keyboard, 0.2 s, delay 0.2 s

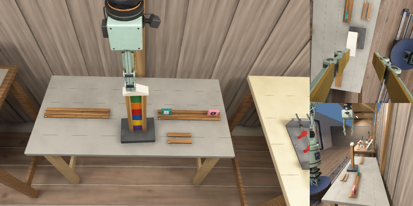R -60 544 480, 0 100 1, 5 1 -100, 66. Base. Camera 1017, 3 82 57, 100 -4 0

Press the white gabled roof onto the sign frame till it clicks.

> d3 f30 w14
